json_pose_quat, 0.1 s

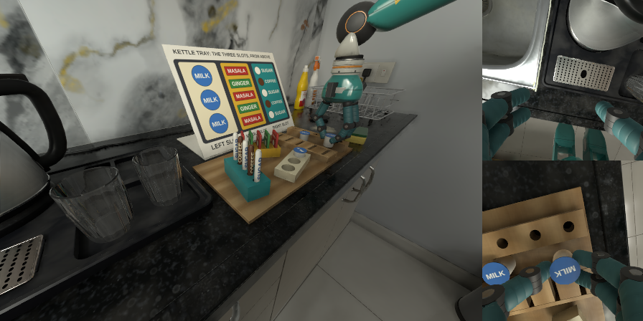R 356 -500 54, -4 0 -100, -99 16 4, 19, tips 0 -18 144, 12 18 146, -12 18 145. L 410 207 219, 1 -1 -100, 19 -98 1, 70, tips 0 44 146, 12 -42 147, -12 -42 147. Base. Head -38 30. Camera 179 -56 214, 68 -53 -50, -62 -79 0
{"right": {"position": [0.356, -0.500, 0.054], "rotation": [0.015, 0.646, -0.763, -0.015], "gripper": 0.019, "thumb": [0.000, -0.018, 0.144], "index": [0.012, 0.018, 0.146], "middle": [-0.012, 0.018, 0.145]}, "left": {"position": [0.410, 0.207, 0.219], "rotation": [0.003, 0.996, 0.094, 0.006], "gripper": 0.070, "thumb": [0.000, 0.044, 0.146], "index": [0.012, -0.042, 0.147], "middle": [-0.012, -0.042, 0.147]}, "base": [0.000, 0.000, 0.000], "head": [-0.663, 0.524]}

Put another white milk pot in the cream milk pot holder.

{"right": {"position": [0.356, -0.464, 0.075], "rotation": [0.016, 0.663, -0.748, -0.018], "gripper": 0.004, "thumb": [0.000, -0.014, 0.143], "index": [0.012, 0.013, 0.144], "middle": [-0.012, 0.013, 0.144]}, "left": {"thumb": [0.000, 0.045, 0.146], "index": [0.012, -0.043, 0.147], "middle": [-0.012, -0.043, 0.147]}, "head": [-0.662, 0.523]}
